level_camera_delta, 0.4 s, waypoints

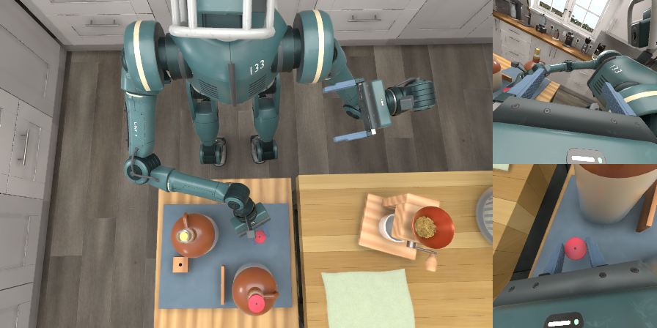R 47 1016 -27, 33 76 -56, -87 1 -50, 40. L 213 686 269, -98 7 -19, -20 -18 96, 110. Base. Camera 1111, 0 98 21, 100 0 0

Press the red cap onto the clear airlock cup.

R425355503500508501461 L500500500 B500500500
